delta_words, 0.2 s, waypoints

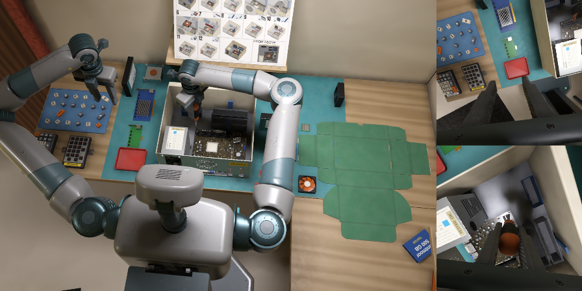R -109 1387 851, 0 100 0, 63 0 77, 29. L -397 1184 781, 0 100 0, 98 0 -22, 50. Base. Camera 2401, -1 89 45, 100 1 0

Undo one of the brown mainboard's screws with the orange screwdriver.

R up 6 away 1 cw 11 close 9 L away 1 B500500500
